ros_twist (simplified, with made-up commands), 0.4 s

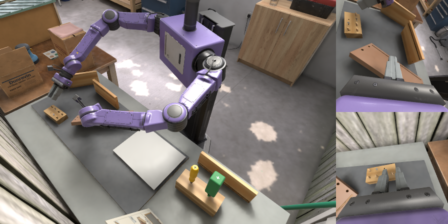R 756 -209 860, 74 35 -57, 42 -91 0, 22. L 592 17 889, -9 -78 -61, -97 -5 22, 0. Base. Camera 614 773 1624, -35 -58 -74, -87 48 4

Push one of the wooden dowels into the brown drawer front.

right_twist: {linear: {x: 0.000, y: 0.000, z: 0.000}, angular: {x: 0.00, y: 0.00, z: 0.00}}
right_gripper: {position: 0.022}
left_twist: {linear: {x: 0.023, y: -0.041, z: -0.041}, angular: {x: 0.02, y: -0.40, z: -0.27}}
left_gripper: {position: 0.000}
cmd_vel: {linear: {x: 0.000, y: 0.000}, angular: {z: 0.000}}
